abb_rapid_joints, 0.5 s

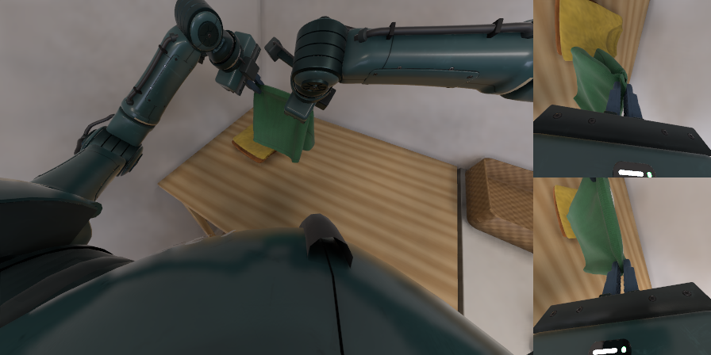R joints 105 13 -94 105 58 -84 21, 514 28 1043, 71 5 -70, 68 -31 66, 7. L joints 59 35 -35 105 53 -90 111, 573 162 1042, 61 -29 -74, 68 -30 67, 7. Torso joints 356. Base. Head 14 53. Camera 102 18 1276, 59 15 -79, 25 -97 0
T_ROB_R: MoveAbsJ [104.6,13.5,-94.3,104.5,58.0,-84.0,21.3], vmax, fine, tool0;
T_ROB_R: g_MoveTo 7.1;
T_ROB_L: MoveAbsJ [59.4,34.5,-35.2,105.4,53.1,-90.0,111.4], vmax, fine, tool0;
T_ROB_L: g_MoveTo 7.5;
Set_torso [356.4];
Set_base [0.0,0.0,0.0];
Set_head [14.2,52.6];

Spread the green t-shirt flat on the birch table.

T_ROB_R: g_MoveTo 7.2;
T_ROB_L: MoveAbsJ [59.4,34.5,-35.2,105.4,53.0,-90.0,111.5], vmax, fine, tool0;
T_ROB_L: g_MoveTo 6.6;
Set_base [0.1,0.1,0.0];
